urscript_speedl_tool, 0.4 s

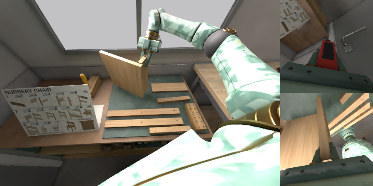R 22 295 453, -28 84 -46, 86 2 -51, 22. L -810 207 28, -19 96 19, -68 1 -74, 42. Base. Head -27 50. Camera 612, 0 77 64, 100 0 0

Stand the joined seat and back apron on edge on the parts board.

speedl(in_tool([0.079, 0.007, 0.069, 0.08, -0.21, 0.06]), a=5) # right
rq_move(227) # right
speedl(in_tool([0.000, 0.000, 0.000, 0.00, 0.00, 0.00]), a=5) # left
rq_move(181) # left
set_base([0.000, 0.000, 0.000])
set_head([0.00, 0.00])
